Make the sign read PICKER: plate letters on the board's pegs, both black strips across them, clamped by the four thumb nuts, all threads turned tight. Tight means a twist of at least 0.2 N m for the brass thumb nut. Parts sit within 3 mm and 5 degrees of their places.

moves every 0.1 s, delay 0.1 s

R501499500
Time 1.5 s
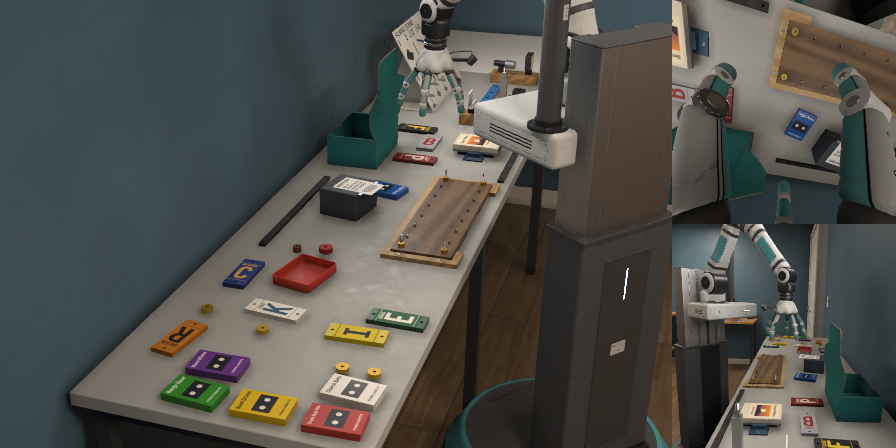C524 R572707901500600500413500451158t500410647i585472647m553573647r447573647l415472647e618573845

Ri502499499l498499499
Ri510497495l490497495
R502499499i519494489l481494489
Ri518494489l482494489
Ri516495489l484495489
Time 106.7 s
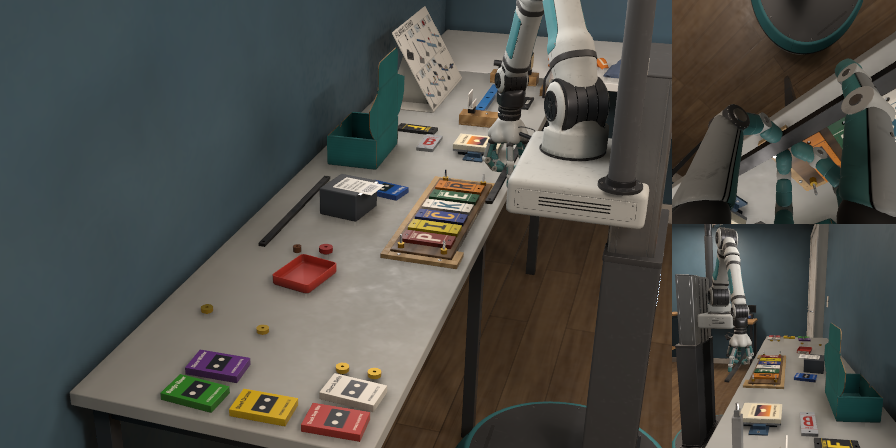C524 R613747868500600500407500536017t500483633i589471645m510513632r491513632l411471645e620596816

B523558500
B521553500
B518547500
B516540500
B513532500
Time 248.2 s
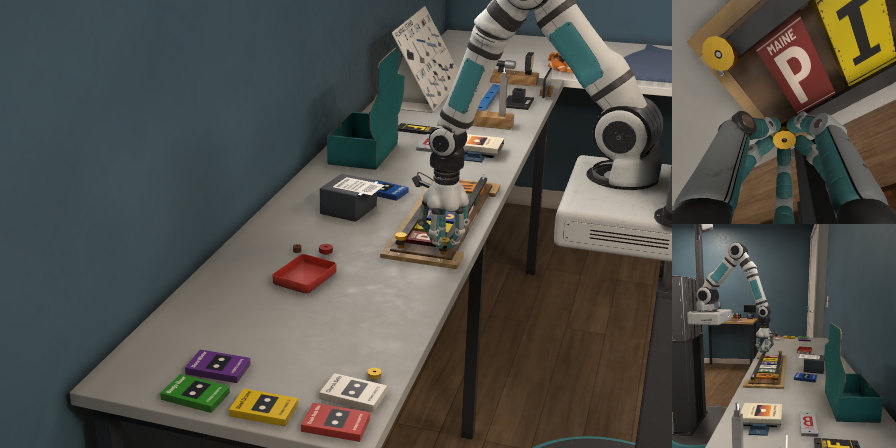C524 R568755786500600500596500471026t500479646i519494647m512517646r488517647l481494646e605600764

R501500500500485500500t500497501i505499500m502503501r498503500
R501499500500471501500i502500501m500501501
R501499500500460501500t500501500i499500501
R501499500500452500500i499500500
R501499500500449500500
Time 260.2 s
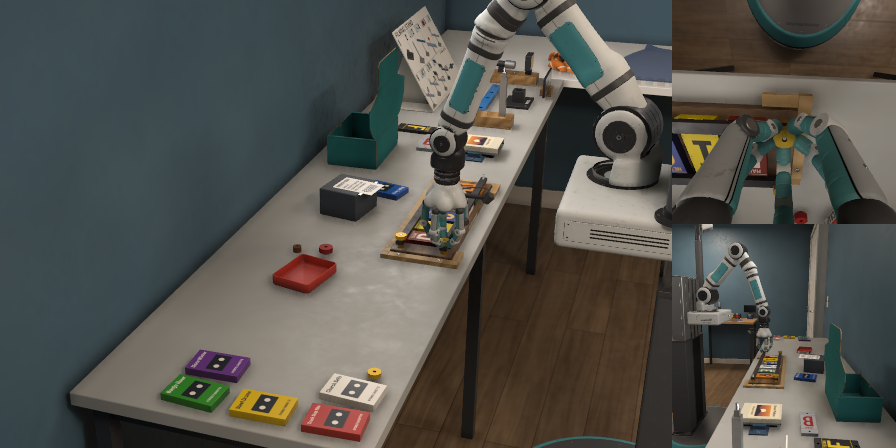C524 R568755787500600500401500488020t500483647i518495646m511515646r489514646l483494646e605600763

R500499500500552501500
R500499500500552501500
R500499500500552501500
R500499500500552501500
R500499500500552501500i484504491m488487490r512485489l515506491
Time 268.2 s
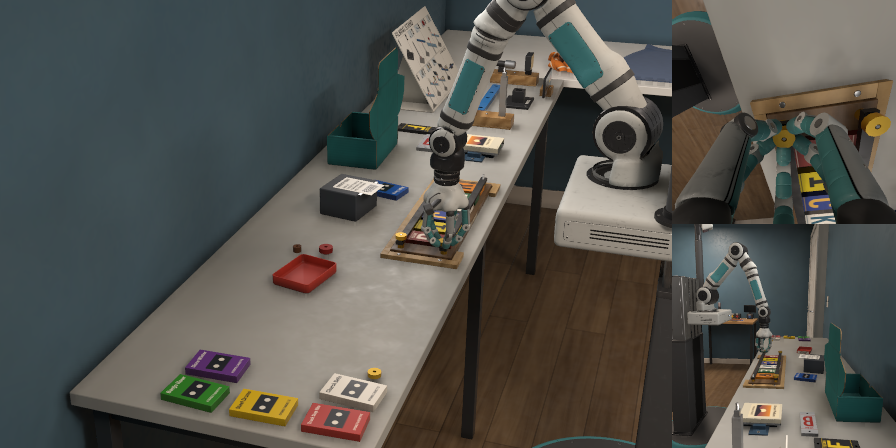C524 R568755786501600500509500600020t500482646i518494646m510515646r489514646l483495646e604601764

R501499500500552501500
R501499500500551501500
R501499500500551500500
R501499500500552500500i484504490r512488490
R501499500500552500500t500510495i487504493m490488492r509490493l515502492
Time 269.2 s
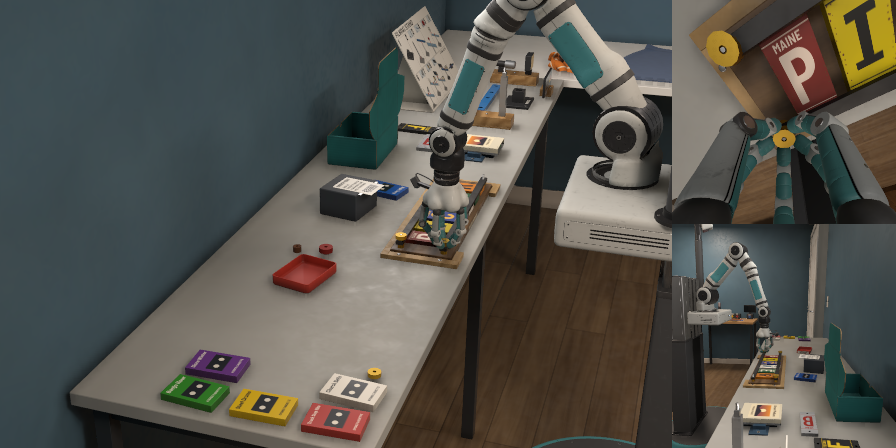C524 R568755786500600500596500472023t500480647i520493646m512516647r488516646l481495647e605600764

Rt500498499i502500499m501502499r499502499l498499499
Rt500495499i505499499m503505499r497504499l495498499
R501499500500493500500t500495500i504499500r498504500l495497500
R500499500500481500500m502503500l497498500
R500499500500468501500i500500501l499499501
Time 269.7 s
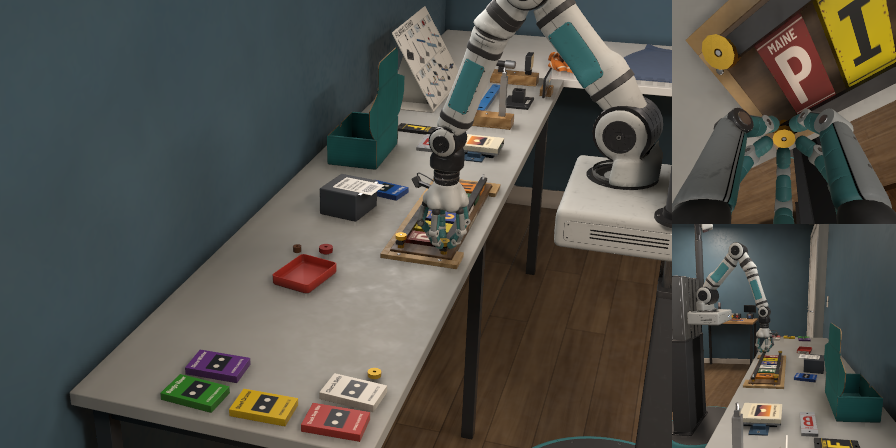C524 R568755786501600500598500479033t500476646i524493646m514520646r486519646l477493646e605600764

R501500500500457501500
R501499501500451500500
R501499501500449500500
R501499500500449500500
R501500500500449500500
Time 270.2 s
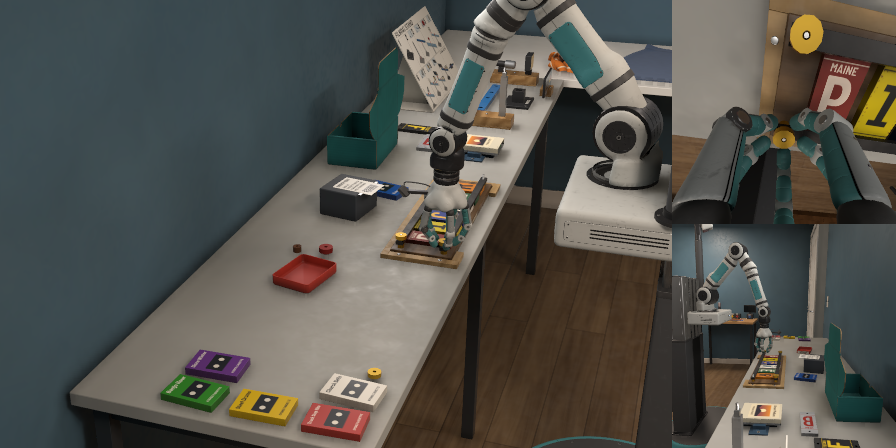C524 R568755787500600500580500560034t500475647i523493647m514520646r485520646l476492647e605600764

R501499500500449500500
R501499500500449500500
R501499500500449500500
R501500500500449500500
R501500500500449500500
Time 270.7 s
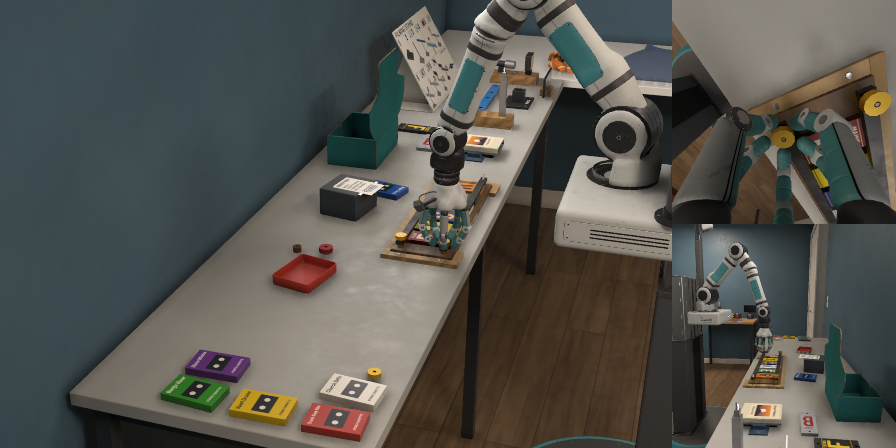C524 R568755786500600500496500600034t500475647i523493646m514520646r485520646l476492647e605600764

R501499500500449500500
R501499500500449500500
R501499500500449500500
R501499501500449500500
R501499501500449500500
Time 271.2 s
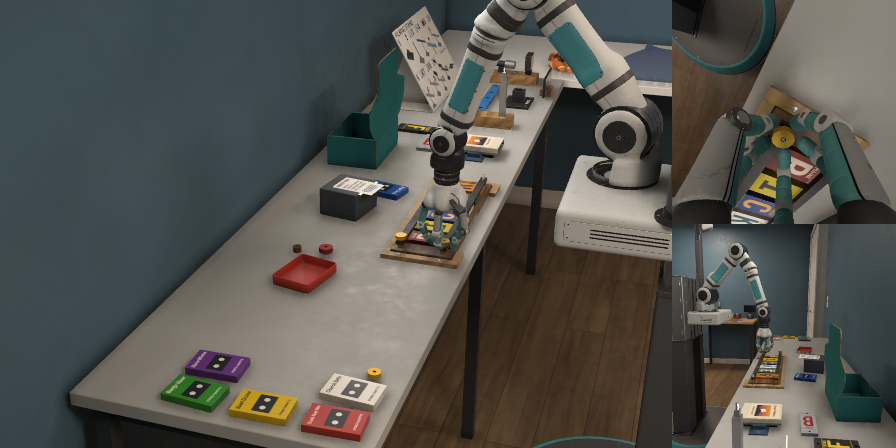C524 R568755786500600500416500554034t500475647i523493646m514520646r485520646l476492647e605600764

R501499500500449500500
R501499500500449500500
R501500500501449500500
R501500500501450500500
R501499500500450500500
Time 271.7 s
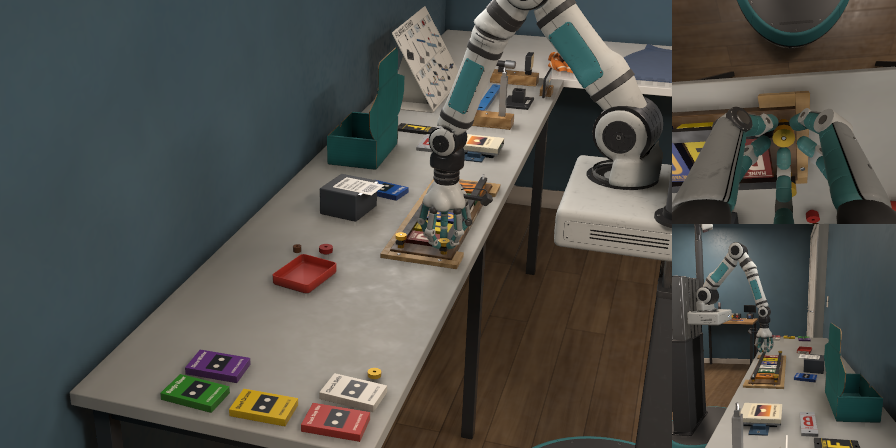C524 R568755786500600500408500461034t500475647i523493646m514520646r485520646l476492647e605600764

R501499500500449500500
R501499500500449500500
R501499500500449500500
R501499500500449500500
R501499500500449500500
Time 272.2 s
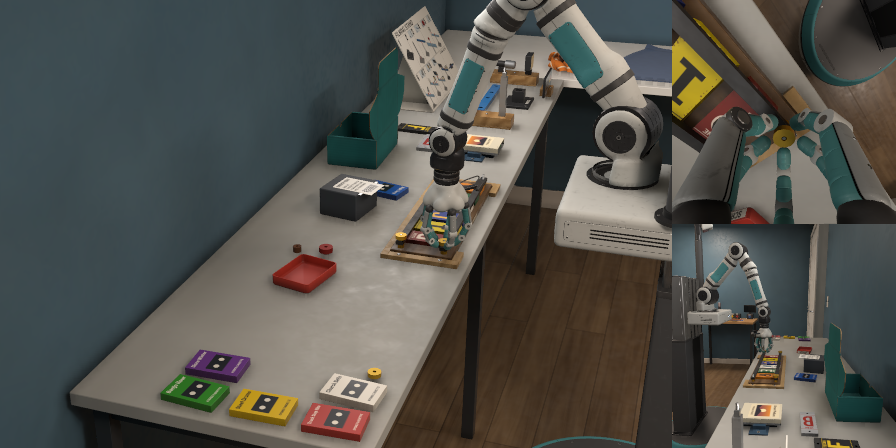C524 R568755786500600500479500402034t500475647i523493646m514520646r485520646l476492647e605600764

R501500500500458500500t500503500i497501500m499498501r501499501l503501500
R501500500500478500500t500505500i495501500m498496501r502497501l505502500
R501499500500493500500t500505500r503497500l505502500
R501499500500498500500t500505500i495501500m497495500r504495500l506502500
R501499500500498501500t500505500i495502500m496495499r504495499l506502499
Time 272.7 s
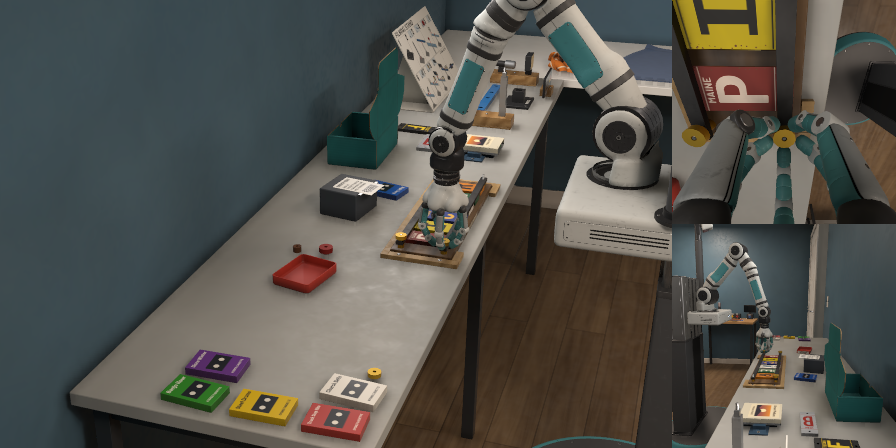C524 R568755786500600500528500404026t500480647i520494647m513517647r487517647l480494647e605600764

R501499500500498501500t500501500i499500500m496495499l501500499
R501500500500509500500t500501499i497501498m498497498r501498499l503501498
R501500500500531500500t500507496i490503494m494491494r505493495l511503494
R500499501500547500500t500513493i483506490m489486490r510486491l518506490
R501499501500552500500t500517491i478508487m486482486r513482487l523507486
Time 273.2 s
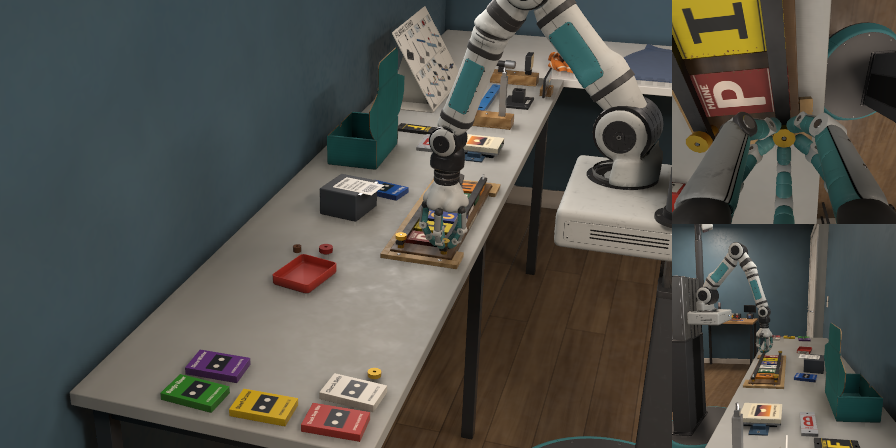C524 R568755786500600500500500400021t500481647i518494647m512515647r490514646l482494647e605600764

R501499500500553500500i479507487l522507487
R501499500500553500500t500515492r511483488
R501499500500553500500m486482487
R501499500500553500500
R501499500500553501500
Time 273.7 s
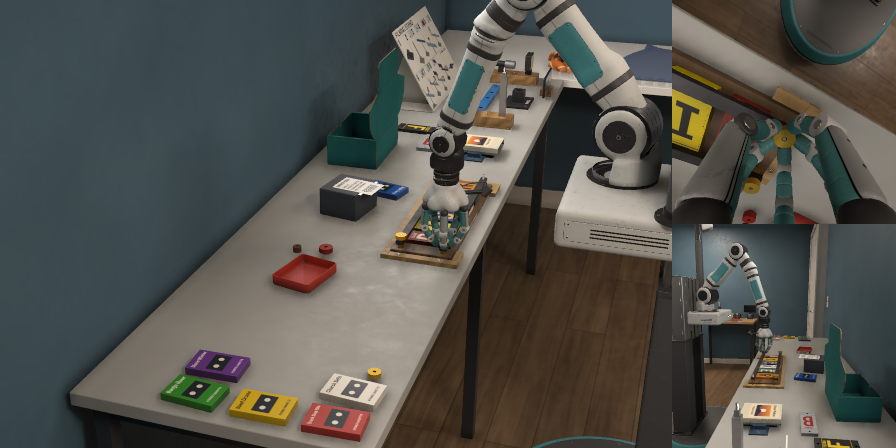C524 R568756787500600500416500446020t500482646i518494646m512515647r490514646l483494646e604601764

R501499500500553501500
R500499500500553500500
R500499499499553500500
R500499499500553501500
R500499500500554500500
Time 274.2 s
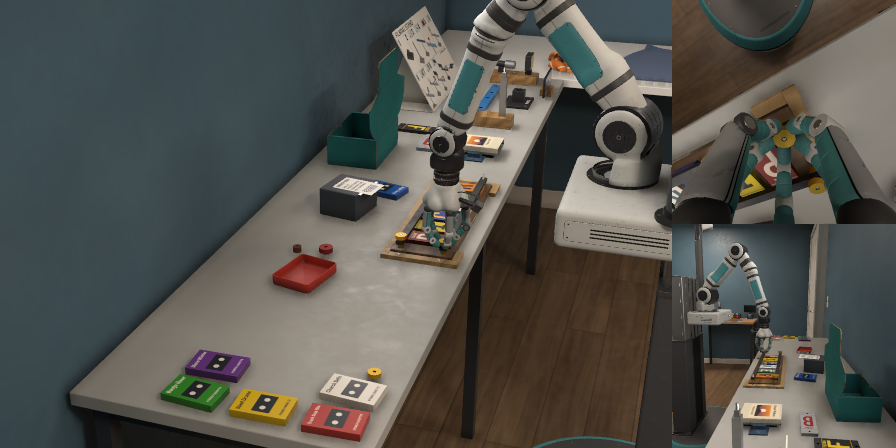C524 R568756787500600500409500542020t500482646i517494646m511515647r490514646l483494647e604601764

R500499500500553500500l521509487
R500499500500553501500
R500499500500548501500
R500499500500538501500
R500499500500530500500
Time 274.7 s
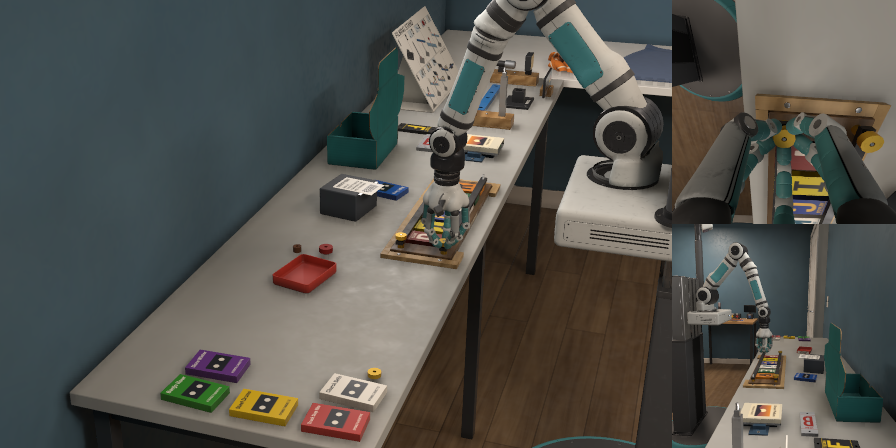C524 R568756787500600500481500598020t500482646i517494646m512515647r490514646l483495647e604601764

R500498500500527500500
R500498500500526501500
R500499500500526501500i480507488m485483486r510481487l521506487
R499499500500526501500
R499498500500527500500
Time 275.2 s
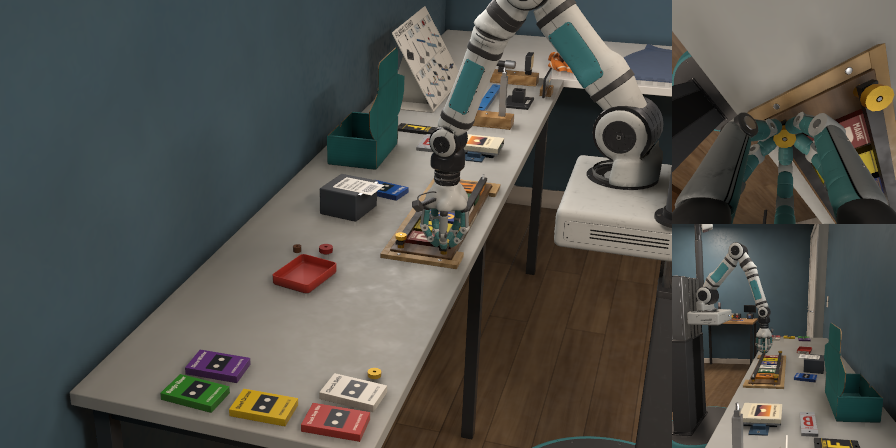C524 R568756786500600500531500595020t500482646i517493646m512515647r492515646l483496646e604601764

R499498501500527500500i480509488m484483487r508480488l521504488
R499499501500527501500
R499498501500527501500i481511488r506479488l521501488
R500498500500527500500t500515491i483512489m484485487r505478487l523499487
R501499500500526500500i485515489m483487487r504476487l524496487
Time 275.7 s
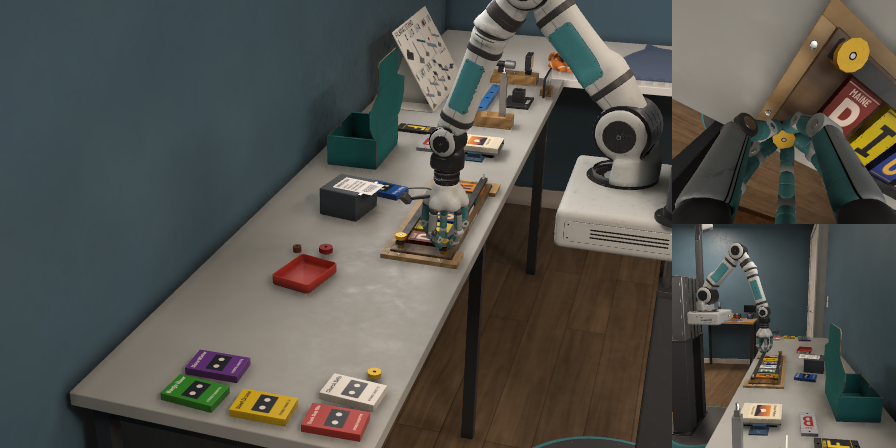C524 R568756787500600500573500569020t500482646i514490646m513512646r494517646l482500647e604601764

R501498500500526500500i486516489m482488488r502475487l524494487
R500498500500527500500i486518489m481488488l525493487
R500498500501527501500m481489488r501474487l525492487
R501498500501522501500i487519489r500474487
R500498500500512500500i487520488m480489488r499473486l525492486
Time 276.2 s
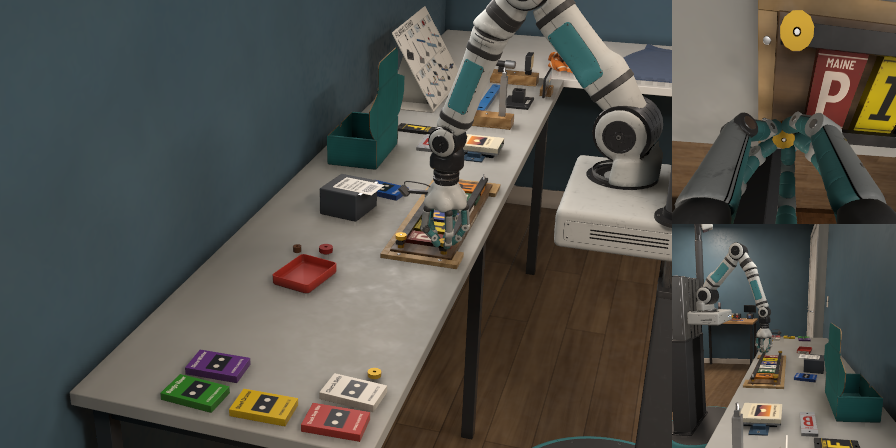C524 R568756787500600500596500527019t500483646i514490646m513512646r494517646l482498647e605601764

Ri487521488m480490488
hold
Rl526493485
Rt500508496i491507494m491493494r504486493l515498493
Rt500501500i499501500m499499500r500498500l502500500
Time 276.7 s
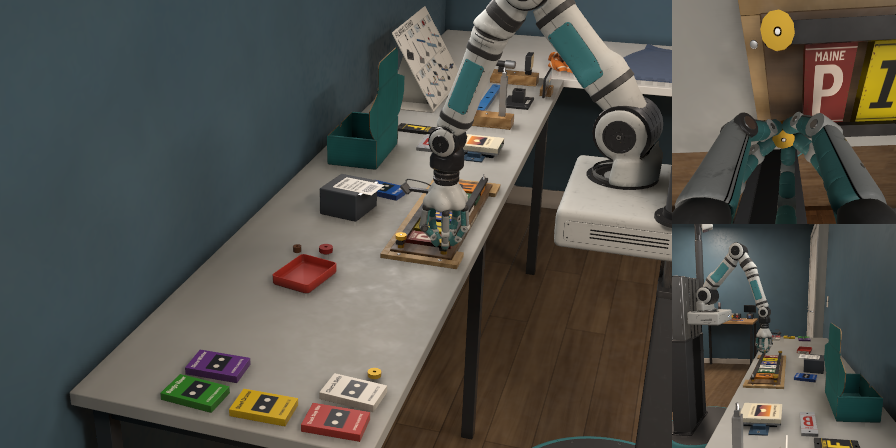C524 R568756787500600500598500522019t500483646i515491646m511513646r494517646l482496647e604601764

R501498499500500501500t500499500i500499500m501500500r499500500l500501500
R501498500500499501500i501500500r498500500l499500500
R501495500500499500500t500499499m500500499
R501489500500501500500t500499499i501501499m500501499r498500499l499499499
R501487493500497500500t500498499i502500499m500501499l499499499
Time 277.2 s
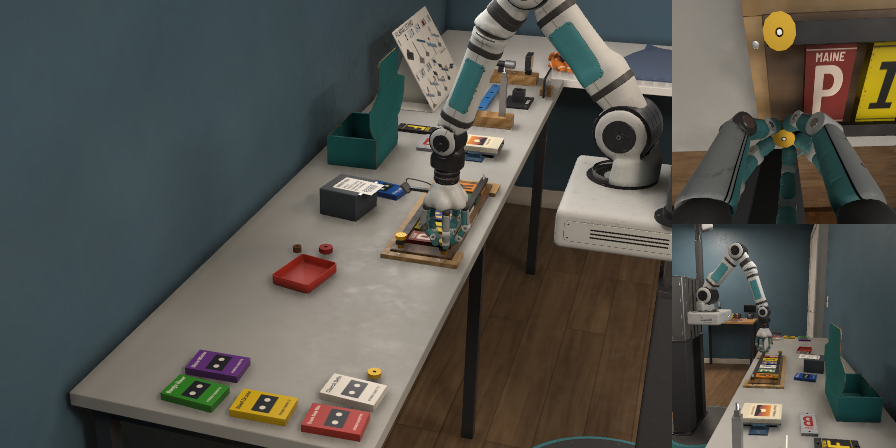C524 R568754787500600500597500523024t500481646i516489646m514514647r493520647l480496648e606599763

R501490479500487500500t500495501i506499500m502505500r496503500l495497500
R501494466500476500500t500494501i508500501m503507501r493504501l494496500
R501496459500469500500t500495501i507501501r493503501
R502498456500466500500t500497500i505502500m501504500r495501500
R502499455500465500500i503502500
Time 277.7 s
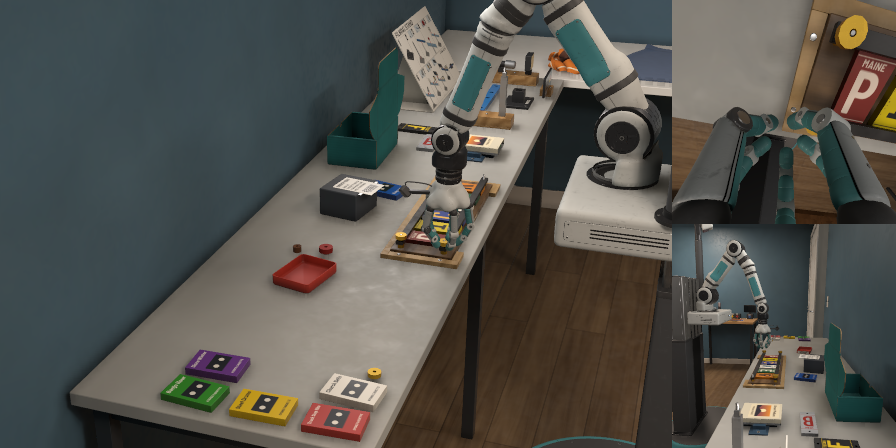C524 R567750771500600500582500558036t500474647i524490646m516521647r486522647l475493647e607595752

R501499455500464500500t500499500
R501499456499464500500r499500500
R502500455499465500500
R502500455499465500500
R502499455499465500500
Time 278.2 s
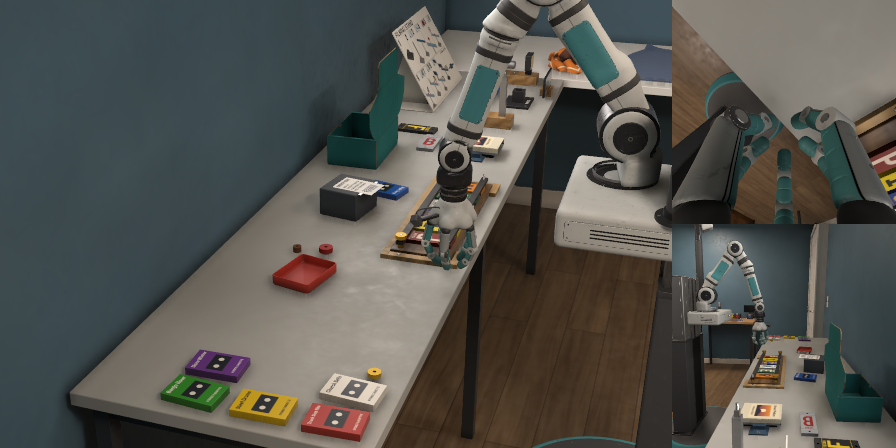C524 R567750746500600501527499596038t500473647i526492646m516522646r484522646l474492647e606594739

R502499456499465500500
R502499456499465500500
R503499456499465500500
R500499456499465500500
R494499457500465500500
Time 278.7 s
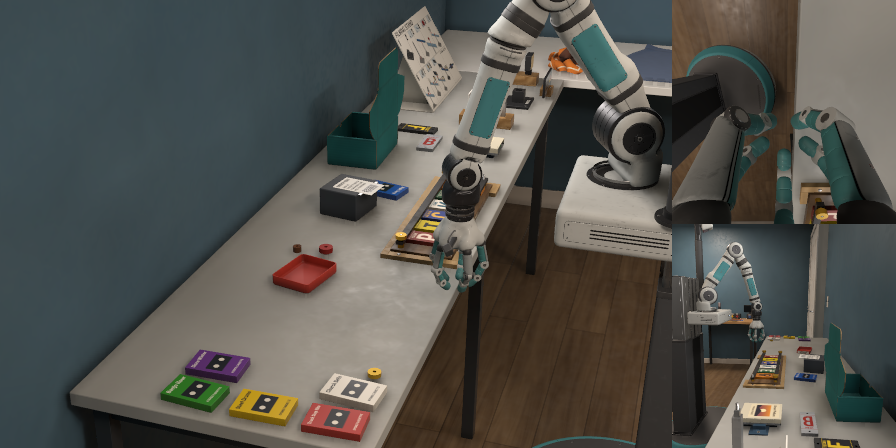C524 R568750721500600501461499592038t500473647i526492646m516522646r484522646l474492647e606594726

R486499459500465500500
R479499462499465500500
R474499465499464500500
R471500467499464500500
R470499468499465500500
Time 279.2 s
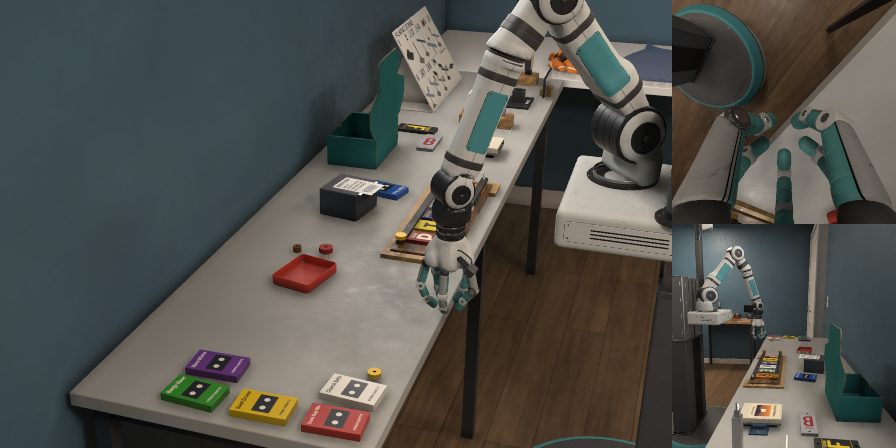C524 R556750700500600501411499547038t500473647i526492646m516522646r484522646l474492647e602599715

R469499469500465500500
R469499469500464500500
R469499469500464500500
R469498469499465501500
R469499469499465501500
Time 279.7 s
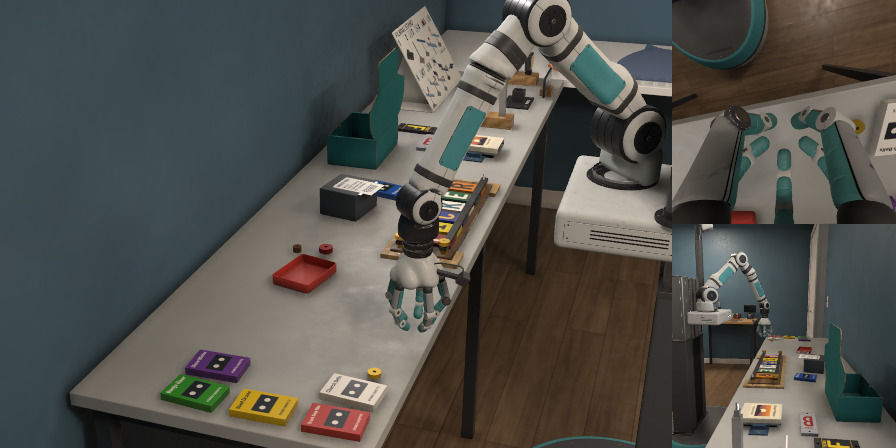C524 R538750682500600501402500481038t500473647i526492646m516522646r484522646l474492647e594607707

R469499469500464500500
R469499469500464500500
R470499470500465500500
R472500472500468501500
R477502476499473501500
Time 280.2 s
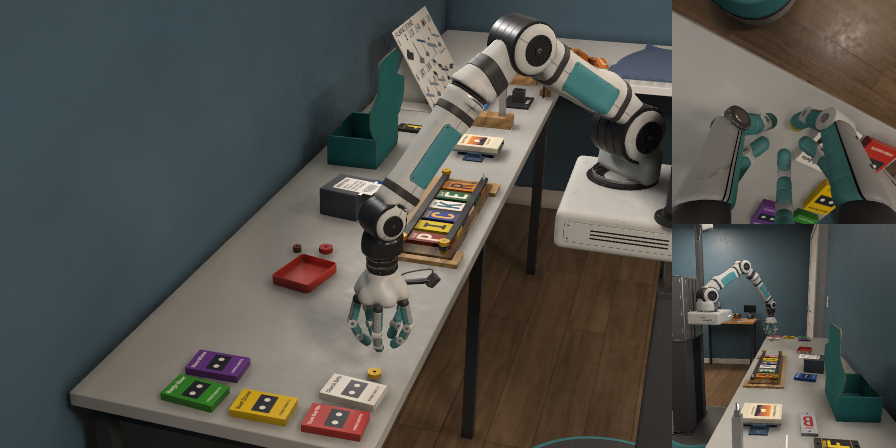C524 R521751665500600501435501424038t500473647i526492646m516522646r484522646l474492647e587620699

R484504483499480500500
R490504490500487500500
hold
hold
R502499501
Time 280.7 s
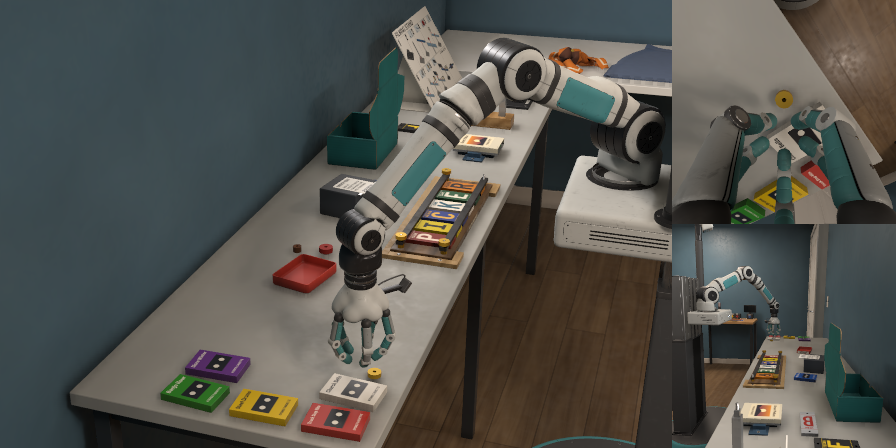C524 R514752659500600501457501409038t500473647i526492646m516522646r484522646l474492647e584626697

hold
R504503503
R511510507
R516517510
R516522510499500501500
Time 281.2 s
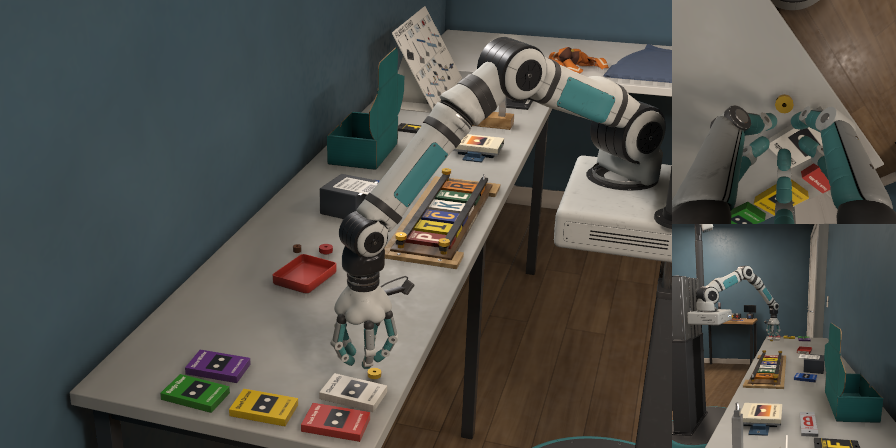C524 R517756660500600501457500410038t500473647i526492646m516522646r484522646l474492647e584626697

R513522507t500503500i498501500m498498500r501498500l504501500
R507517504t500505500i496501500m497496500r503496500l506501500
R502510501t500505500
R501504500t500505500i496501500m497496500r503496500l506502499
Rt500505500i496501500m497496500r503496500l506502499
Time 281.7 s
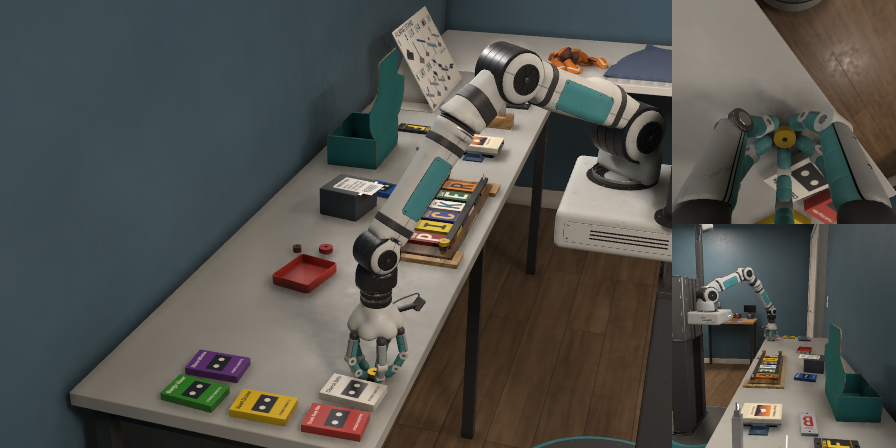C524 R520765663499600500457499410029t500478647i522493646m513518646r487519647l479493647e583628697

Rt500505500i496501500m497496500r503496500l505502500
R501499501t500503500i496501500m500499500r503496500l501500500
Rt500499499i496502500m500500499r500500499l499500499
Rt500502499i499500500m498498499r501498499l503501499
Rt500507497i493502496m494492496r505492496l509503496
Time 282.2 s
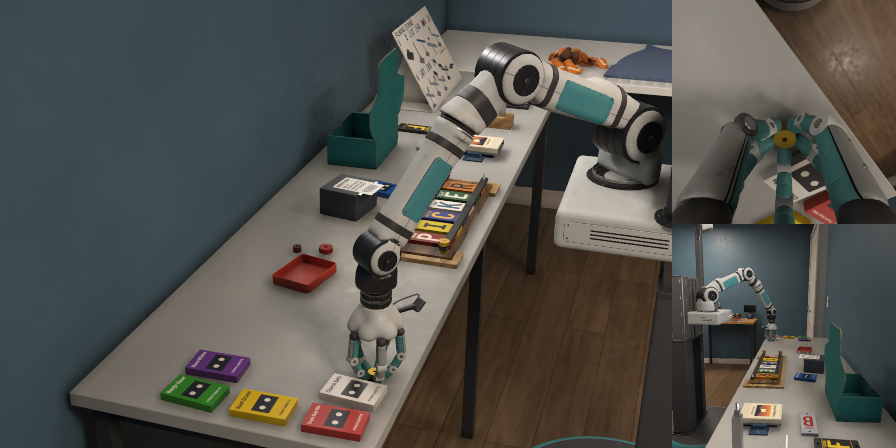C524 R521765663499600500457499410025t500480647i518494647m513517647r488516647l481494647e583628697

Rt500512495i488504493m490486492r510487492l516505492
Rt500513494i485505492m490485491r510485491l517506491
Ri485505492l516506491
R501495500i485505491m490485491r509486491
R501488500t500512493m490485490
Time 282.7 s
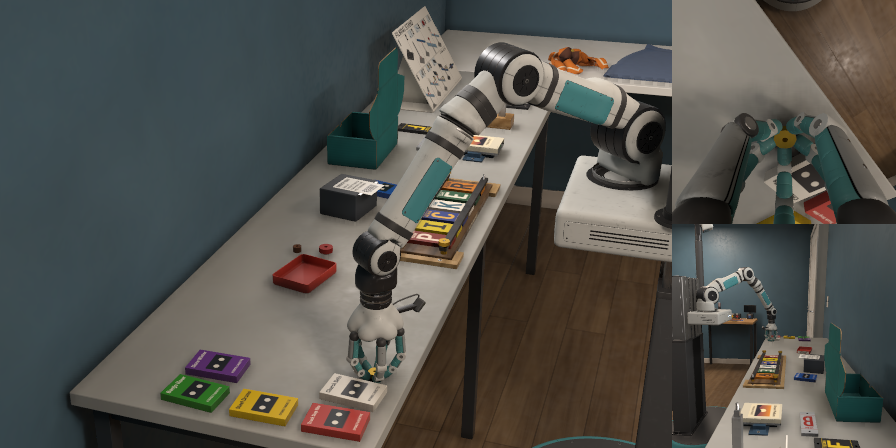C524 R521765663499600500457500410021t500482647i518494646m511516647r490515647l484494646e583628697

R502476502500500500500i484505490r510485490l516506490
R503462506t500513493m490484490l516507490
R506456517500499499500l517507490
R512459533500497499500i483505490m489483489r510484489
R518471548500497500500
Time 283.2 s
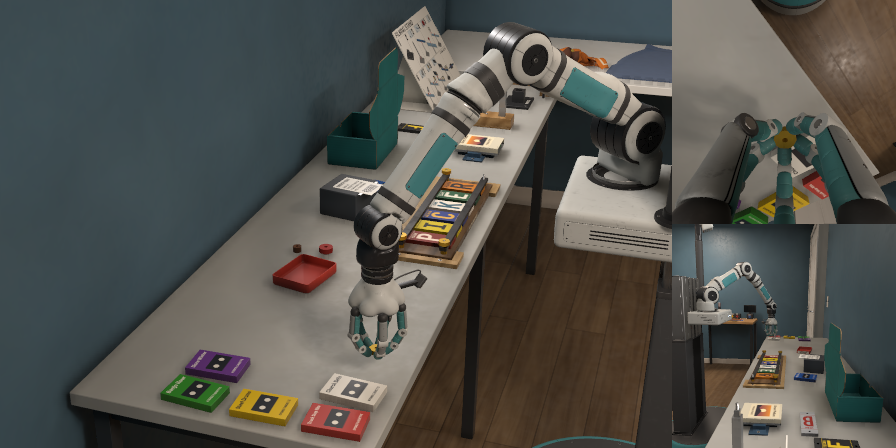C524 R522749668500600500458500409021t500483646i518494646m511516647r490515647l484495646e590614704

R521485556500497500500
R522495559501496499500
R522499560501496500500
R523500560500497500500
R523499560500497500500
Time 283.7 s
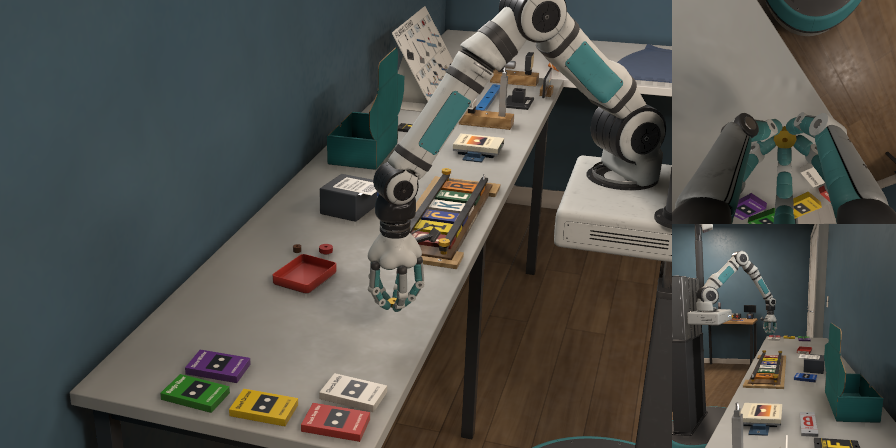C524 R534743699500600499464499407021t500482646i517494646m511516647r490515646l484495646e597601719

R522499561501496500500
R523499560501496500500
R523499560501496500500m490483490
R522499560501497500500
R522499560501497499500
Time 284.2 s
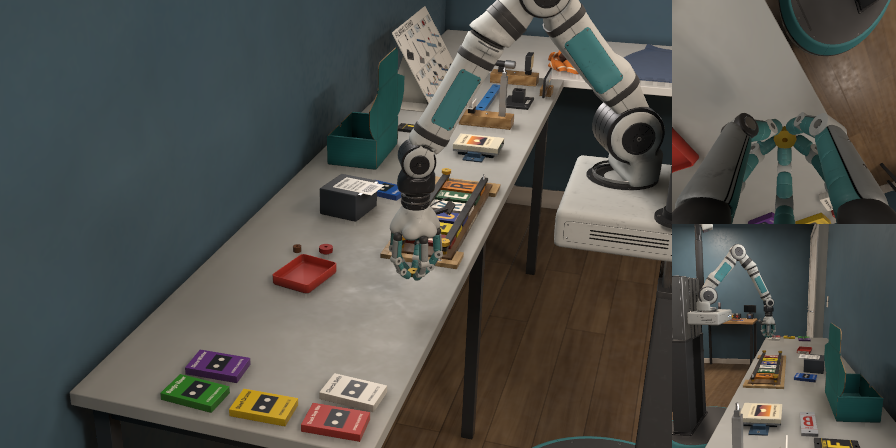C524 R547743731500600499471499404021t500482646i517494646m511516647r490515646l484495646e604595735

R522499560501496499500
R522499561501496500500
R522499561501497500500
R522499561501497500500
R522499561501496500500
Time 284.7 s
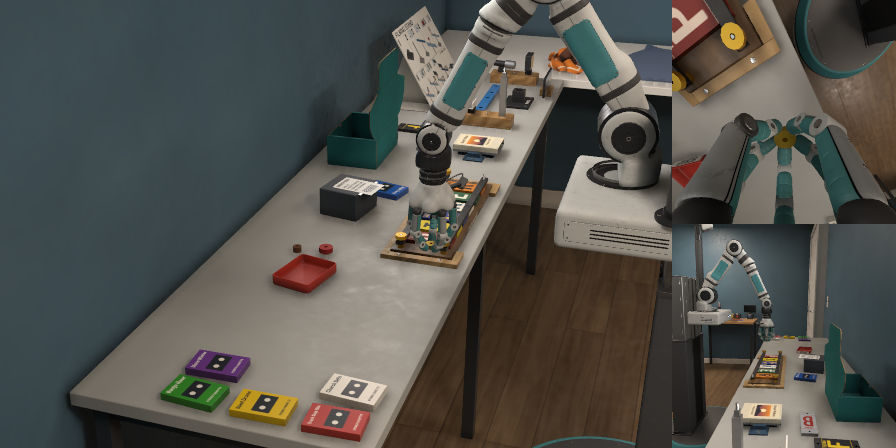C524 R559743764500600499477499403021t500482646i517494646m511516647r490515646l484495646e609593750

R522500561501496500500
R522500561501497500500
R522499561501497500500i483506490m490482489r509484490l516508490
R521499561501496500500
R522499561501496499500
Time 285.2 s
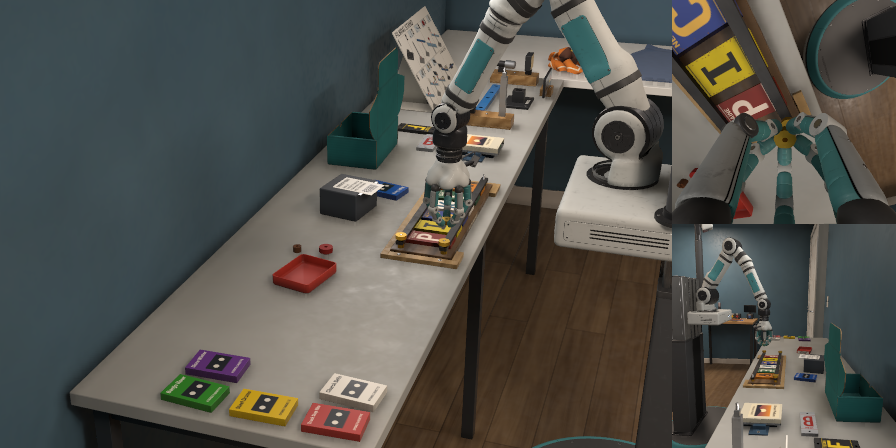C524 R571743797500600499484499401021t500482646i517494646m511516647r490515646l484495646e615595765

R522499561501497499500
R521499561501497500500
R521499561501496500500
R522500560500496500500
R522500560500497500500
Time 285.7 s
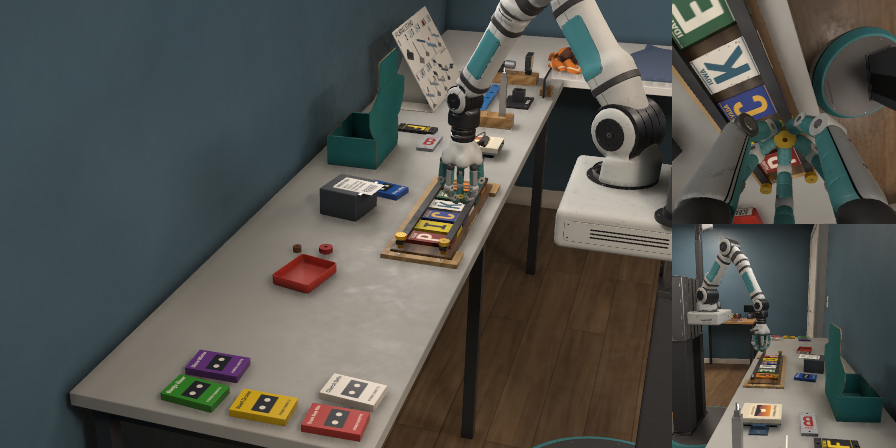C524 R584743830500600499491499400021t500482646i517494646m511516647r490515646l484495646e621601781

R522499560501497500500
R522499560501496499500
R522499560501496499500
R521499559501497500500
R521499557501497500500
